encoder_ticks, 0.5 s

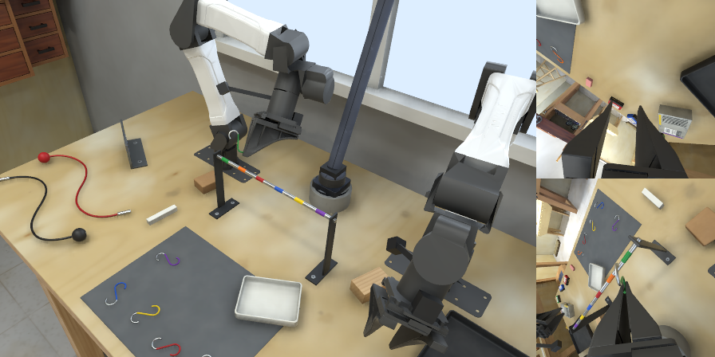R joints 100 -20 123 75 129 -39, 158 -124 1007, 61 14 -78, -49 -70 -51, 2. L joints -8 -26 131 42 83 22, 317 299 950, 55 -5 -83, -38 88 -30, 39. Camera 693 402 1516, -60 -52 -61, -66 75 1
3190,1821,3443,2902,3512,1609,2,1953,1757,3541,2521,2987,2294,39

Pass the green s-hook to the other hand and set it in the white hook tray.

2970,1814,3318,2812,3418,1921,0,2051,1736,3491,2564,2945,2345,39
